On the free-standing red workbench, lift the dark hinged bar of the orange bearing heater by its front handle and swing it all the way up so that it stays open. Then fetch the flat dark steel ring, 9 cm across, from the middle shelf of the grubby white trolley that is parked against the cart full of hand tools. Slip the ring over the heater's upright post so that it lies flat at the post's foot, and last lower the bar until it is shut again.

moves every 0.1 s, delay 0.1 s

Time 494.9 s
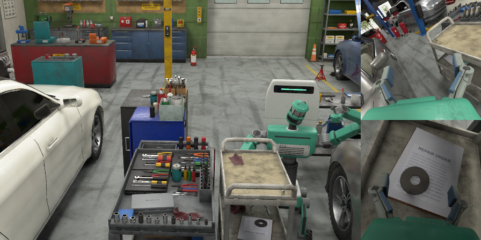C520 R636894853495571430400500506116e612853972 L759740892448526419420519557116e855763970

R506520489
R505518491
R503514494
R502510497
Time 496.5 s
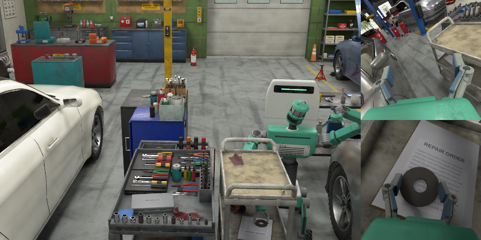C520 R639903848496570429400500505079e620855968 L759740892448526419420519557116e855763970

R499504502500500500490
hold
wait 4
R500499501500500500500
hold
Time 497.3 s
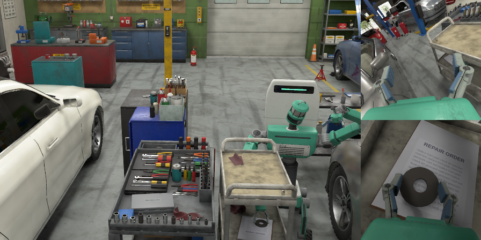C520 R639903848496570429400500506078e619856968 L759740892448526419420519557116e855763970

hold
hold
R500498501
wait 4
R500499501500500500521
hold
hold
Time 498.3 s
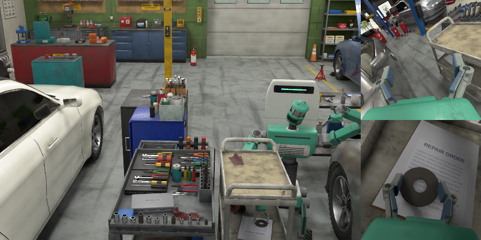C520 R639903848496570429400501506077e619855968 L759740892448526419420519557116e855763970

hold
hold
hold
hold
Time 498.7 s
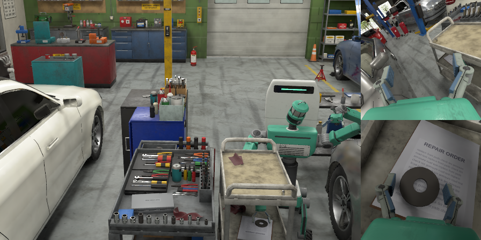C520 R639903848496570429400500506099e619856968 L759740891448526419420519557116e855763970

hold
R499499501500504500500
R499502501501511500500
R500503500501516501500
R500501500500518501500
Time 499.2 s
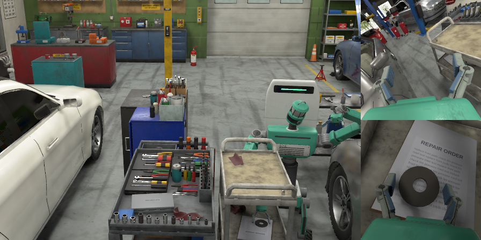C520 R639904848487571430402500518099e623856967 L759740892448526419420519557116e855763970

R500501501500515500500
R499501501500508500500
R499501501500503500460
R499501502500501500490
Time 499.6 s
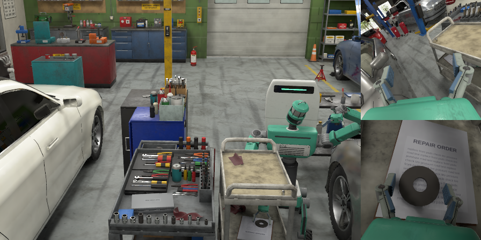C520 R639904848478570433405500531099e626856965 L759740892448526419420519557116e855763970

R499501501500501500460
R499501501500500500490
R499501501500500500460
R499502501500500500460
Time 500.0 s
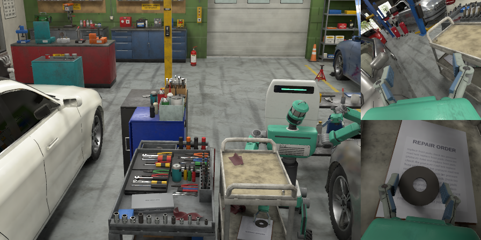C520 R639903848477570432405500532082e626856965 L759740892448526419420519557116e855763970

R499503501501500500490
R499503501501500500490
R500502501500500500460
R500502501500500500490
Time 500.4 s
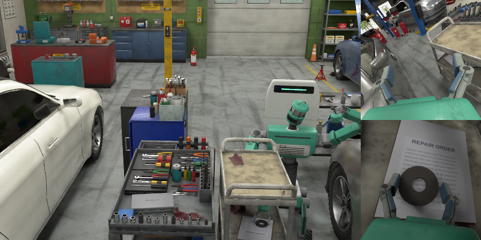C520 R639903848477570433405500532088e626856965 L759740892448526419420519557116e855763970

R500502501501500500490
R500502501501500500490
R498503501501500500490
R498503501500500500490
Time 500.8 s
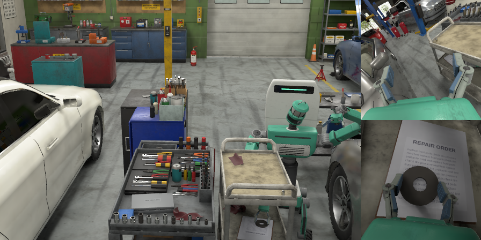C520 R639903848477570433405500532077e626856965 L759740892448526419420519557116e855763970

R498503501500500500490
hold
hold
R498496501501500500500
R498488502501499500500
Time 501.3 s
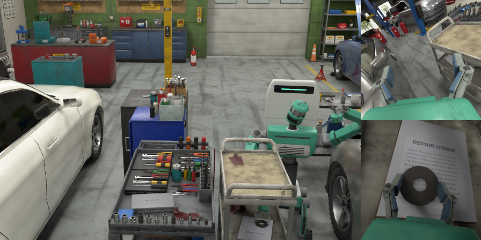C520 R639903848477570433405500532076e626855965 L759740892448526419420519557116e855763970

R499481504500497500500
R501478506500494500500
R500479509500490500500
R501481512500486499500e477499512
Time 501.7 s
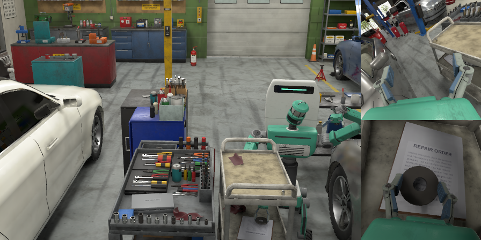C520 R639896850482571432403499524076e620853967 L759740891448526419420519557116e855763970

R500483513500486499500
R500486511500488500500
R500489507499492500500
R500493505500495500500
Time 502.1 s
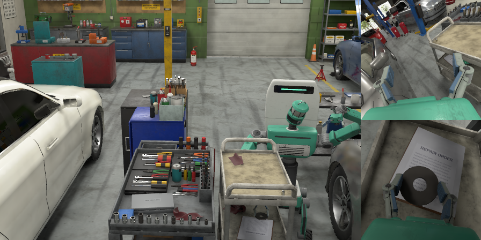C520 R639891854494571429400500508076e612852972 L759740892448526419420519557116e855763970

R501496503500497500500
hold
hold
hold
B498500500
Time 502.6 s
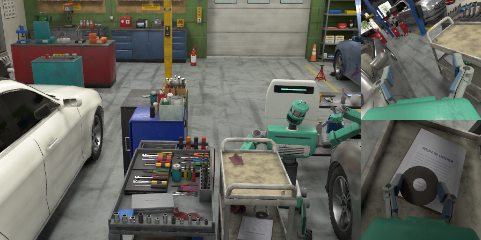C520 R639891855496571429400500505076e611852972 L759740891448526419420519557116e855763970

B491499500
B481497500
B471495500
R499496502 B462493500
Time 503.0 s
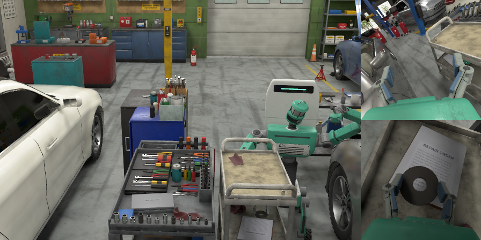C520 R640891862496571430400499505076e611852979 L760740898448526419420519557116e855763977

B454492500
B447491501
B440491501
B435490500
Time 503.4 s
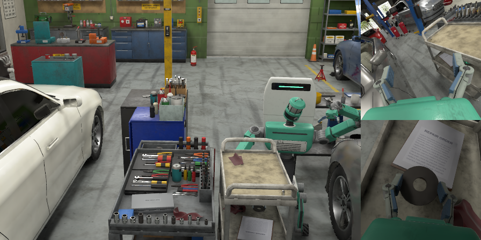C520 R640891883496571430400500505076e611852999 L759740920448526419420519557116e855763999

B432489500
B430489501
B430489501
B431489500
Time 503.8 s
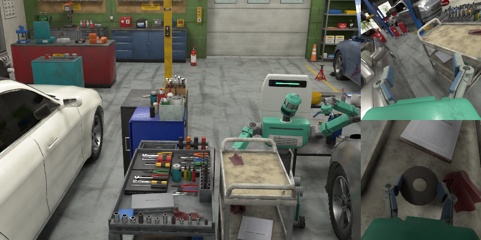C520 R640890912496571429400500505076e611852999 L760739950448526418420519557116e856763999

B433489500
B437490500
B443491500
B451492500
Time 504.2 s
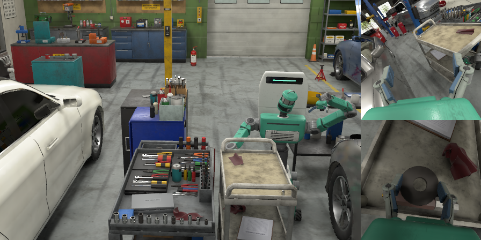C520 R640890939496571429400500505076e611852999 L760739977448526418420519557116e856763999

B458493501
B466494501
B475496500
B486498500
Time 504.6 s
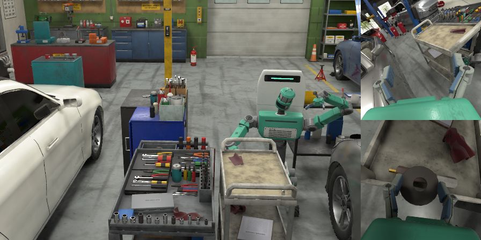C520 R640890954496571429400500505076e611852999 L760739992448526418420519557116e855763999

hold
hold
hold
hold
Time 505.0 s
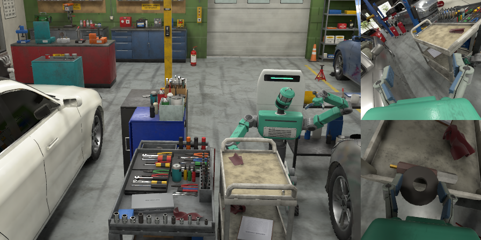C520 R640891955496571429400500505076e611852999 L760740993448526418420519557116e856763999

hold
hold
R500495511
R501491522
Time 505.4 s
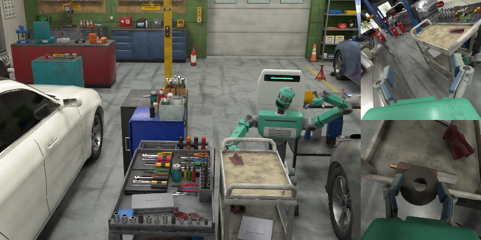C520 R640890957496571429400500505076e610852999 L760740993448526418420519557116e856763999

R501487535
R502484544
R502481552e471501528
R503478554
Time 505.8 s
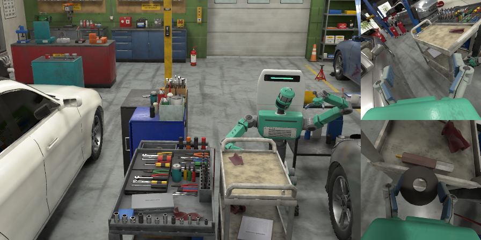C520 R641884974496570429400499505076e598852999 L760740993448526418420519557116e856763999

R504474553
R505469551
R507464548e482488517
R508460544501499500500e486486512
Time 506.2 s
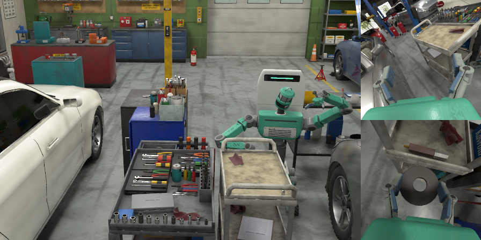C520 R644872995496570429400500505076e588848999 L760740993448526418420519557116e856763999

R509456539e489484507
R509452536e491481503
R511450533500499500500e494480499
R511448532
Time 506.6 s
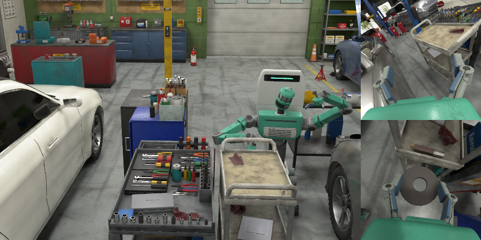C520 R648854999497570429400500503076e584841999 L760740993448526418420519557116e856763999

R511448531e495469495
R511448530500499500500e497465494
R510452528e497463496
R509458525e496462499
